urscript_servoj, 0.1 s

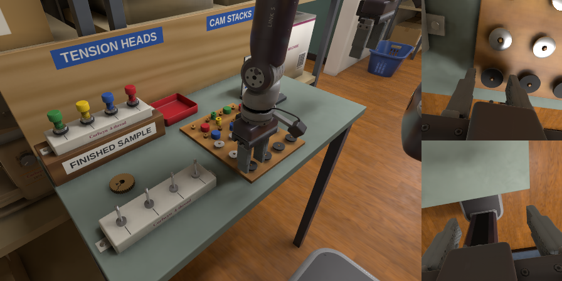R joints -6 9 15 130 0 27 6, 332 -159 211, 0 0 -100, 0 -100 0, 94. L joints 13 35 35 107 1 4 -15, 355 259 36, -1 0 -100, -2 -100 0, 44. Torso joints 830. Base. Camera 87 637 454, 58 -53 -62, -67 -74 1
servoj([-0.1070, 0.1506, 0.2606, 2.2640, 0.0000, 0.4664, 0.1070]) # right
rq_move(0) # right
servoj([0.2321, 0.6031, 0.6048, 1.8670, 0.0128, 0.0740, -0.2632]) # left
rq_move(135) # left
set_torso([0.830])
set_base([0.000, 0.000, 0.0000])

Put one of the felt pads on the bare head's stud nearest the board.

servoj([0.2294, 0.6194, 0.6113, 1.8559, 0.0138, 0.0593, -0.2613]) # left
